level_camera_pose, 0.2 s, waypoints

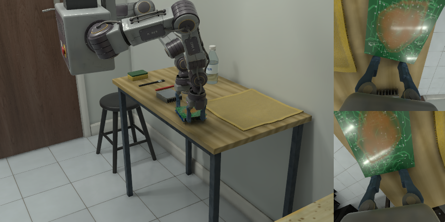R 96 643 1368, -3 99 12, 97 0 26, 40. L 59 643 1507, 3 99 -12, -97 0 -25, 40. Base. Camera 673, -1 41 91, 100 3 0
R524661592497599512597500526040 L515661627503599488403500475040 B500500500

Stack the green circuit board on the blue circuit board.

R524660591497599512597500526040 L514660628
